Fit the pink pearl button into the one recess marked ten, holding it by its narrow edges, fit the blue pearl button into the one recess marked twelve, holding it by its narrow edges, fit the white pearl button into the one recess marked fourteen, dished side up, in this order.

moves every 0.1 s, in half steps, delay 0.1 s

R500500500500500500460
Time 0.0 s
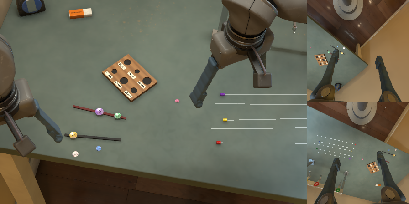C559 R541709380500600500408500460124e621664391 L445706346500600500408500460124e417659269

R495512508500498500460
R487530522501496502460
R476554538503494501500
R467574553504492502460
R460586562504490502460
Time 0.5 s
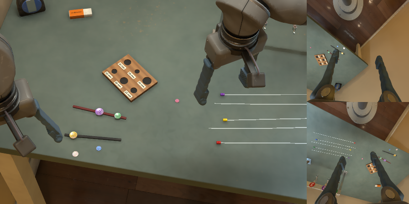C559 R538716385500600501410500457084e620667391 L445706346500600500408500460124e417659269

R459592567504488502460
R457592568504488502460
R457592568505488504460
R457592568507488503460
R457594568507488503465
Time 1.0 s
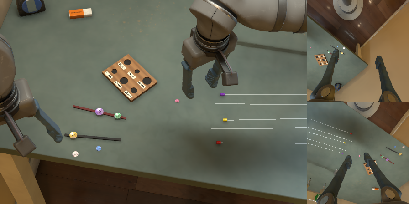C559 R529735399498600503414500450025e613675392 L445706346500600500408500460124e417659269

R458594565507488503500e462550499
R458596565505488504500e462540499
R464596557505488504500e467534499
R473598544505488504500
R482590525505490504500
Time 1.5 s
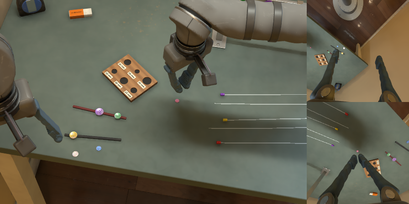C559 R521756412497600505418500442004e605683392 L445706346500600500408500460124e417659269

R493576511505492504500
R496550505
R499526503
R500510500
hold
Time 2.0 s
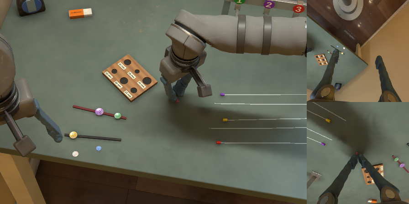C559 R520766413495600506421500439004e604688391 L445706346500600500408500460124e417659269

hold
hold
R501514502500510500500
R504528502500520500500
R505540501
R505540501500512500500
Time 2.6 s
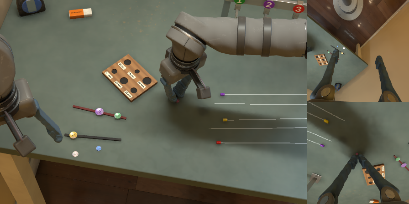C559 R520769413495600507417500445004e604690391 L445706346500600500408500460124e417659269

R503528501
hold
hold
hold
R502506499
R502488499
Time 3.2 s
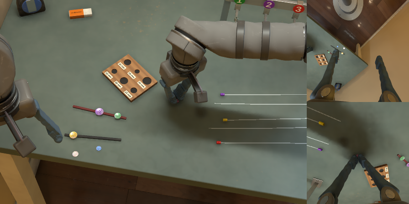C559 R520770414495600507415499448003e604691391 L445706345500600500408500460124e417659269

R502478499
R500472500
hold
hold
R500498500
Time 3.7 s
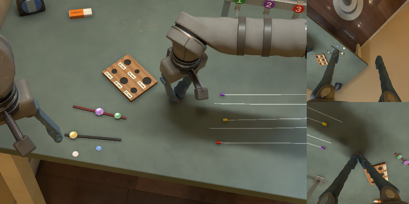C559 R520767414495600507415500447004e604689391 L445706346500600500408500460124e417659269

R500498500
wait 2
R499506498500484500500
R497512499500468500500
R497516499500456500500
R497518499500456500500e497490502
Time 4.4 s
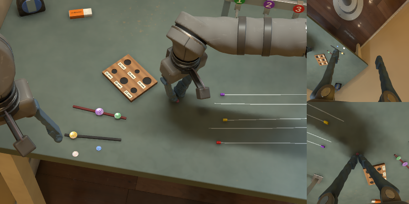C559 R520768414495600507421500439004e604688391 L445706346500600500408500460124e417659269

R499526498500470500500e497494502
R501530497500484500500
R502526499
hold
hold
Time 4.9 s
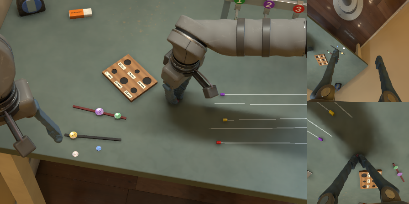C559 R520770413493600506433500426004e603687392 L445706345500600500408500460124e417659269

hold
R502504499
R502488499
R500478500
R500472500
hold
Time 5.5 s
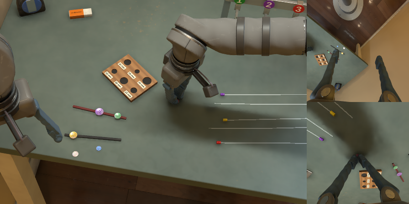C559 R520768413494600505433500426004e604686392 L445706346500600500408500460124e417659269

hold
R500498500
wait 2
R502510499500502500500
R502524496500504500500
R503536498
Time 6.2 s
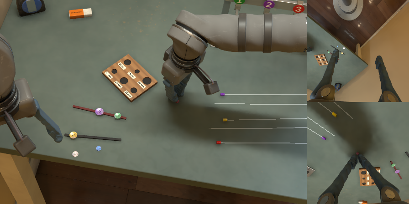C559 R520767413494600506432500426004e604686392 L445706346500600500408500460124e417659269

R503538498
R502526499
hold
R502522499500500500500
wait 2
R502504499
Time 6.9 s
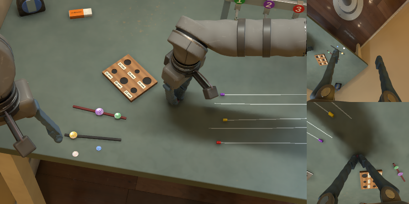C559 R520770413494600506431500427005e604687392 L445706345500600500408500460124e417659269

R500488500
R500478500
R498472501
R500480500
R500490500
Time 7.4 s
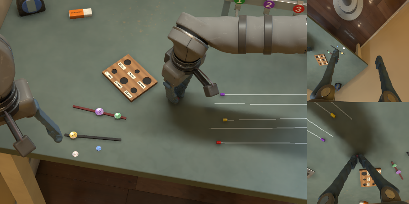C559 R520767413494600506431500427005e604685392 L445706346500600500408500460124e417659269

hold
hold
hold
R484484512500506500500
R467470527500512500500
R438466552500518500500
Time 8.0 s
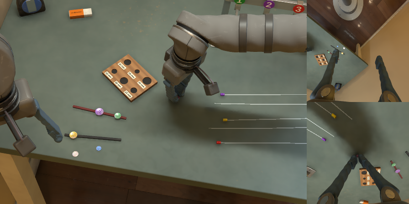C559 R519766414494600506430500429005e602684392 L445706346500600500408500460124e417659269

R418478569500524500500
R403490580500526500500
R402498581502526499500
R418506569503522501500
R438512552503518501500
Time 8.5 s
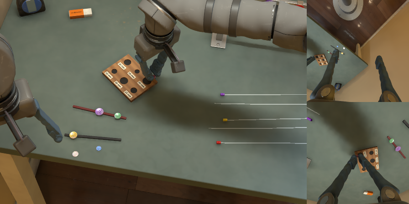C559 R501762429495600506419500441005e577683391 L445706346500600500408500460124e417659269

R465510531
R483506515
hold
hold
hold
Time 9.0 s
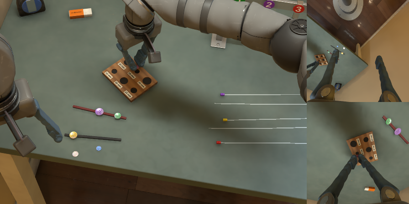C559 R495763434495600507416500446005e570684389 L445706346500600500408500460124e417659269

R500510500
R499520503
R499526503
R498522501
R500516500
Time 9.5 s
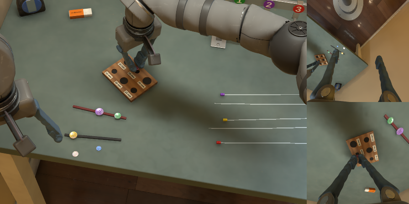C559 R495766434495600507416500446005e569686388 L445706346500600500408500460124e417659269

hold
R500504500
hold
hold
R500500500500500500506
hold
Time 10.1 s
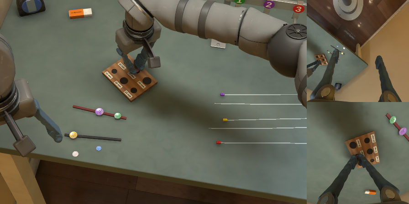C559 R495768434495600507416500446005e569686388 L445706346500600500408500460124e417659269

hold
hold
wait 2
R500494500
R500486500
R500476500
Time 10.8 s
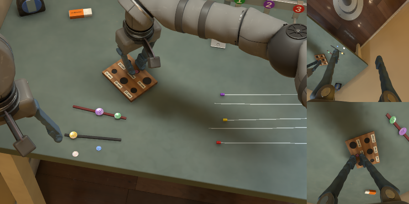C559 R495767434495600507416500446012e569686388 L445706346500600500408500460124e417659269

R500472500
R500478500
hold
hold
hold
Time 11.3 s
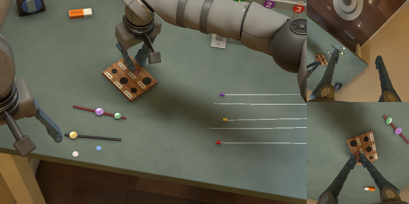C559 R495763434495600507416500446012e570684389 L445706346500600500408500460124e417659269

R491492477500494500496
R481486453500488500500
R468486424500480500500
R461490404500474500500
R458496392500470500500
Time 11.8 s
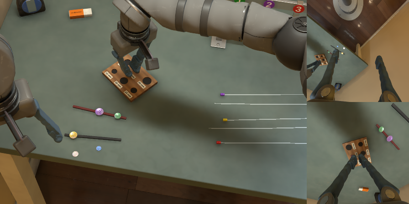C559 R491761424494600507421500439006e571683390 L445706346500600500408500460124e417659269

R455498387500470500500
R456500384500470500500
R454500385498470501500
R454500385498470501500
R455502387497470499500
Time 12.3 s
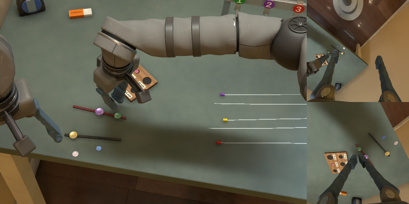C559 R481761400492600507437500423006e568682389 L445706346500600500408500460124e417659269

R456510393499472498500
R462520403500474500500e462518483
R469530423500478500500
R477532444498482501500
R487524468
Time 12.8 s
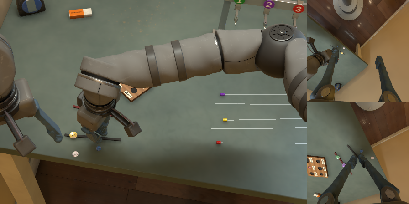C559 R473765380492600505452500412006e561685385 L445706346500600500408500460124e417659269

hold
hold
hold
hold
R500512500500504500500
R501524502500506500500
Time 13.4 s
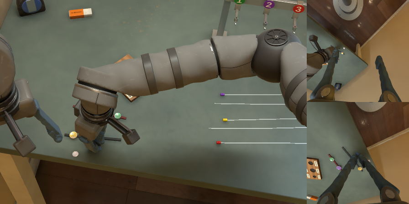C559 R473767379492600504453500412006e560686385 L445706346500600500408500460124e417659269

R501536502500506500500
R503538501
R503528501
hold
hold
hold
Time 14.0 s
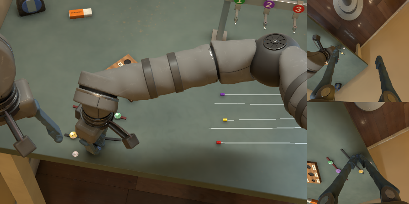C559 R473770379491600505451500413007e560688384 L445706345500600500408500460124e417659269

R503506501
R500488500
R500478500
R500472500
R500480500
hold
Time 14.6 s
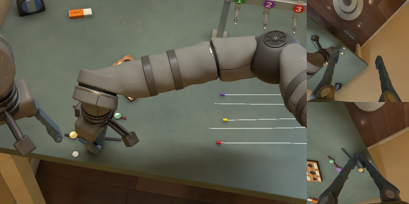C559 R473767379492600505451500413007e560686385 L445706346500600500408500460124e417659269

hold
hold
R502484522500508500500
R506470548500518500500
R511466584500530500500
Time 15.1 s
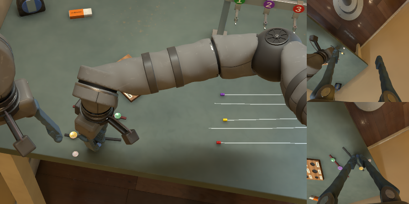C559 R473765382492600505448500415007e561685386 L445706346500600500408500460124e417659269

R517476609500536500500e517492508
R520488626500540500500
R521496635500542500500
R520498637503542501500
R519500636503542501500
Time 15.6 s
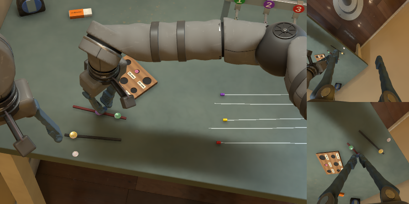C559 R477762407494600506426500433007e562683386 L445706346500600500408500460124e417659269

R519502629503540501500
R518504618503538501500
R514508599503532501500
R511510575503524501500
R506510545503514501500
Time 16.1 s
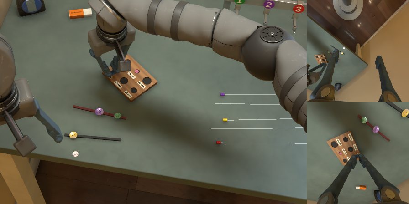C559 R481763431495600508411500455007e554683383 L445706346500600500408500460124e417659269

hold
R499502505
hold
hold
R498510501
R498518501
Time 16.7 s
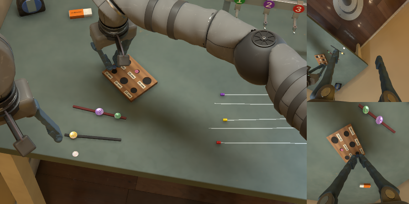C559 R481763434495599509410500457007e552684382 L445706346500600500408500460124e417659269

R498524501
R498522501
hold
R499510498
hold
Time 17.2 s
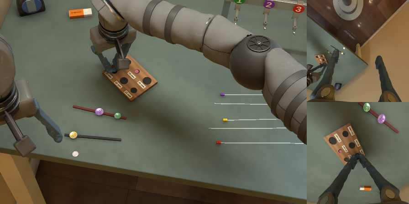C559 R481767434495599509410500457007e551686380 L445706346500600500408500460124e417659269

hold
hold
hold
R500500500500500500507
hold
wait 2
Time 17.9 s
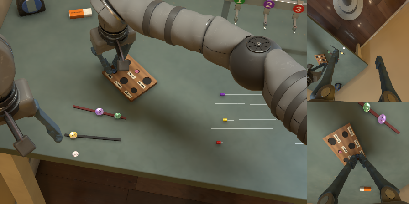C559 R481768434495599510410500457013e551686380 L445706346500600500408500460124e417659269

hold
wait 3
R500494500
R500486500
R501476502
R501472502
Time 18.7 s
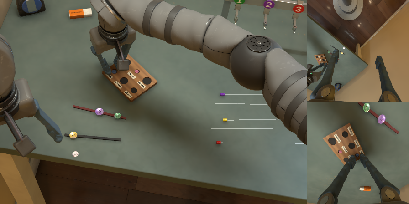C559 R481766434495599510410500457014e551685381 L445706346500600500408500460124e417659269

R500476500
hold
hold
hold
R492494479500494500495 L481500472
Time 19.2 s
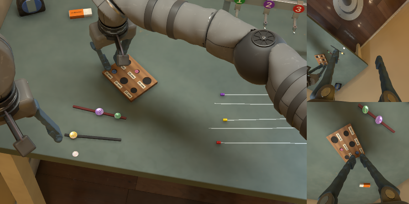C559 R481763434495599510410500457014e552683382 L445706346500600500408500460124e417659269

R483488452500486500500 L462500448
R470486420499478498500 L453500435
R463490396499472498500e520502509 L461500447
R458496385499468498500 L478500467
R457498379497466499500
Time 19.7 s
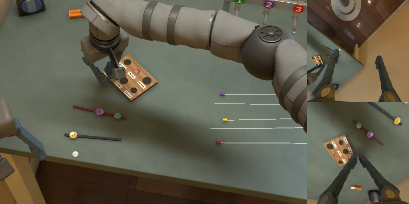C559 R475761418494599509417501444009e556683384 L438706336500600501408500460124e413659258

R456500377497466499500 L497500495
R457500379497466499500
R457500379498466501500
R458502380498466501500
R459510387497468499500
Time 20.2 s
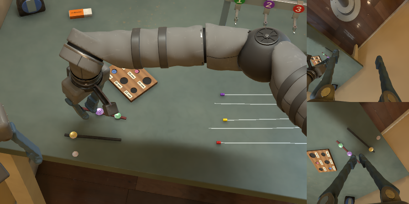C559 R466761392492599507434500425009e553683382 L437706335500600500408500460124e413659257

R463520396499470498500
R471528417499476498500e469522476
R480532440500482500500
R488524465498488501500
hold
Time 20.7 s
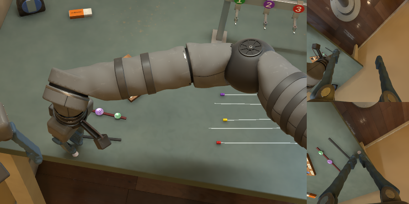C559 R460766375492600505448500415009e547686378 L437706335500600500408500460124e413659257

R498504497
hold
hold
R500512500500504500500
R501524502500506500500
R503536501
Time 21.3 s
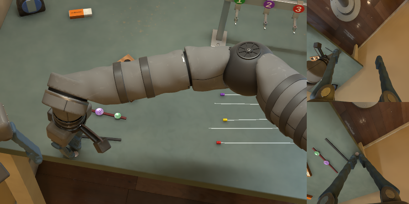C559 R460767375492600505448500415009e547688378 L437706335500600500408500460124e413659257

R503536501
R503526501
R503524501500500500497
hold
hold
R503522501500500500508
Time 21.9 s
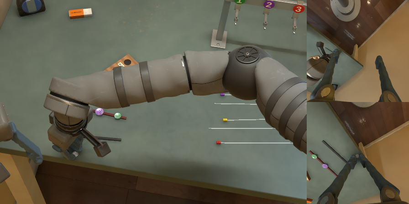C559 R460770375491600505447500416009e547689377 L438706335500600500408500460124e413659257

hold
R503522501500500500490
hold
hold
hold
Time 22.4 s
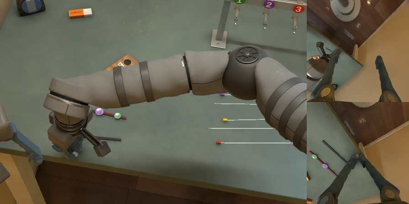C559 R460770375492600505447500416007e547689377 L438706335500600500408500460124e413659257

R503522501502500499510
hold
hold
R502504499500500500500
R500488500
R499480498500500500496
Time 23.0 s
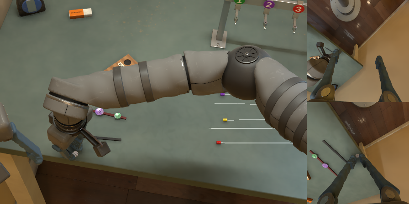C559 R460770376492600505446500416015e547689377 L438706335500600500408500460124e413659257

R499474498
R500480500500500500500
hold
hold
hold
